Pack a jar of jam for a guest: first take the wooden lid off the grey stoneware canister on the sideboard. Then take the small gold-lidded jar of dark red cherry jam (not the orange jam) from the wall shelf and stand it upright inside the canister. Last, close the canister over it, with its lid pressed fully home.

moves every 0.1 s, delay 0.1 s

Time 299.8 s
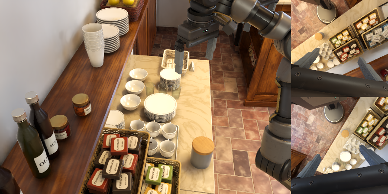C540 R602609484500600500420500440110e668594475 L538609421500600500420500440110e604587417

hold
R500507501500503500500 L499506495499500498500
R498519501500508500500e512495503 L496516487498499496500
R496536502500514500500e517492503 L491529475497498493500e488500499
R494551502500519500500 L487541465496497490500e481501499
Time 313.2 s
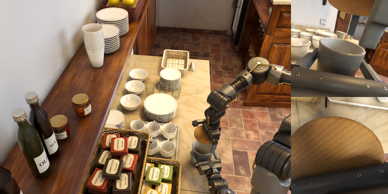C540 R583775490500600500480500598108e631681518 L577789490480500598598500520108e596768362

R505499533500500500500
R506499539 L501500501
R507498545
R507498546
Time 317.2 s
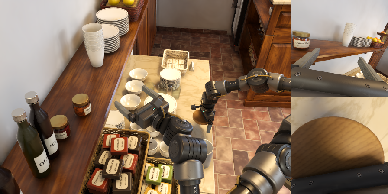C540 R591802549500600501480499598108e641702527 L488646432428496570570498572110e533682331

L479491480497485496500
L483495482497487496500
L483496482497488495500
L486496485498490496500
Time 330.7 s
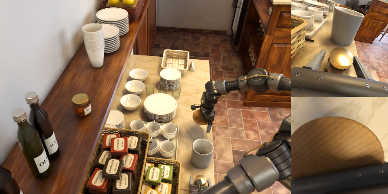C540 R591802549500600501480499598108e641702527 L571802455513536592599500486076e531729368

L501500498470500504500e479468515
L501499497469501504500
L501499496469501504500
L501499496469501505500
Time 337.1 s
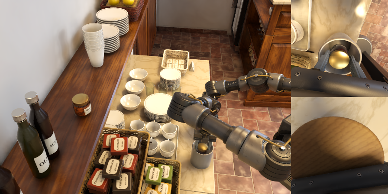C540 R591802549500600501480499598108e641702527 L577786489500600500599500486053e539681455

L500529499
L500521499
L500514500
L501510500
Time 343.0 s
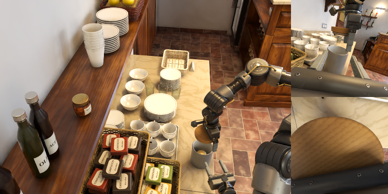C540 R586774491510599502479500598108e628679513 L583772458480500598598500520064e586750332

hold
hold
R501500502 L501500502
hold
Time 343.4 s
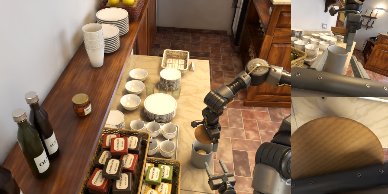C540 R586774491510599502479500598108e628679513 L583772458480500598598500520064e586750332

hold
hold
R500510499 L500500500500500500540
R499521499 L500500500500500500540
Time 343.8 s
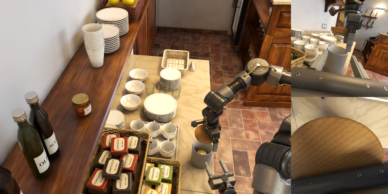C540 R586774491510599502479500598108e628679514 L583772459480500598598500520064e586750332

R499531498 L500500500500500500540
R499533498 L500500500500500500533
R500532498
R500527498
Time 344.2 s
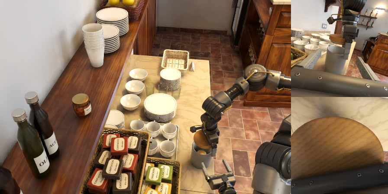C540 R585783490511599502479500598108e627687511 L583772459480500598598500520098e586750332

R500519499
R499512500
R497506500500500501500
R495504499500500502500
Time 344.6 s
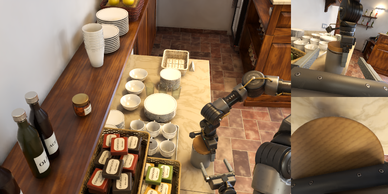C540 R585793490510599502479500598108e627693508 L583772459480500598598500520110e586750332

R495504499499500504500
R496505498499500506500
R498506499499500506500
R499504499499500505500
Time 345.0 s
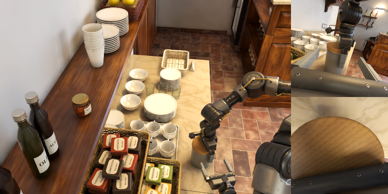C540 R584795490506600501480500598108e628694510 L583772459480500598598500520110e586750332

R500503499
R500501499
hold
hold
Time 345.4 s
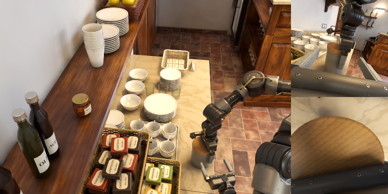C540 R583796490501600500480500598108e629695512 L583772459480500598598500520110e586750332

hold
hold
L500499499
L500499498
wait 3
R500501500
R500504500
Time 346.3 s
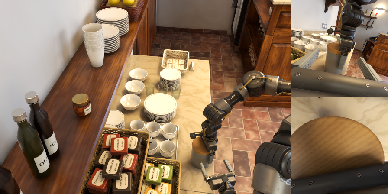C540 R583796490501600500480500598108e629696512 L583772458480500598598500520110e586750332

R500505501
R500506500
R500507500
R501508500
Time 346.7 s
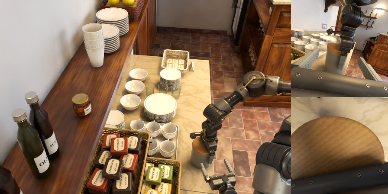C540 R583797490500600500480500598108e629696512 L583771458480500598598500520110e586750332

Re500509497
hold
hold
hold
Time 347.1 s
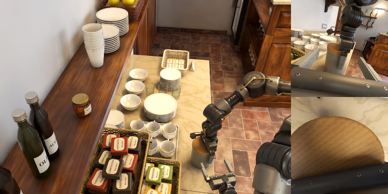C540 R583797490500600500480500598108e630697513 L584771458480500598598500520110e586750332

R500505500500500499510
R500503500500500500500
R500501500
R500500500
hold
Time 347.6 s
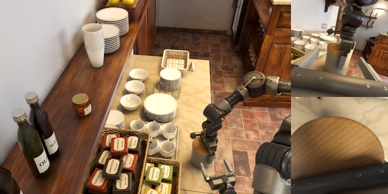C540 R583797490500600500480500598110e630697513 L583772458480500598598500520110e586750332

hold
R502499500
R503498501
R506493501
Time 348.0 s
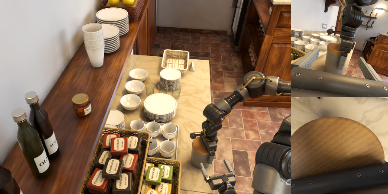C540 R583797490500600500480500598110e630697513 L583771458480500598598500520110e586750332

R509486502
R508473502
R505461501
R502451502
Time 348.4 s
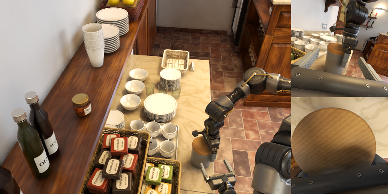C540 R586791490500600500480500598110e632693517 L583772458480500598598500520110e586750332

R502448505
R505457521
R509471539
R511481550
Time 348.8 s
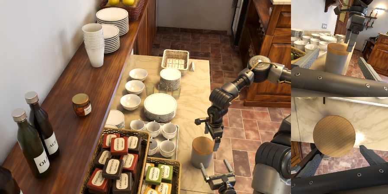C540 R586774492500600500480500598110e634679523 L583772458480500598598500520110e586750332

R511485551e522480525
R509488540e516478516
R506491527e511483510
R502495512
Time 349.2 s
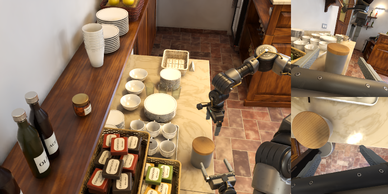C540 R591766512500600500480500598110e642671533 L583772459480500598598500520110e586750332

R500499504
hold
R501501501
hold
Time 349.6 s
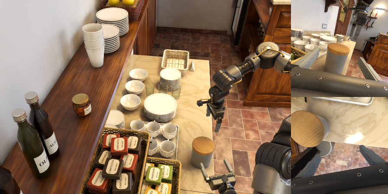C540 R591764515500600500480500598110e644670534 L583772458480500598598500520110e586750332

hold
hold
hold
hold
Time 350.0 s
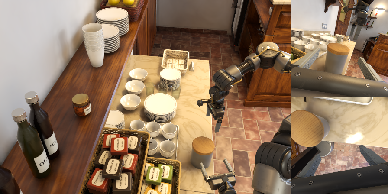C540 R591764516500600500480500598110e644670534 L583772458480500598598500520110e586750332

hold
hold
hold
hold
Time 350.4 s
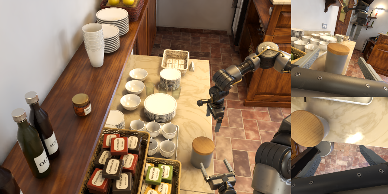C540 R591765516500600500480500598110e644670534 L583772458480500598598500520110e586750332

hold
hold
hold
hold
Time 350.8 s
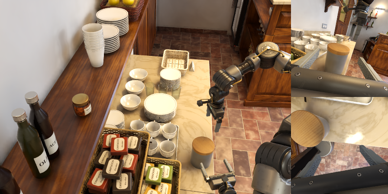C540 R591764516500600500480500598110e644670534 L583772458480500598598500520110e586750332

done
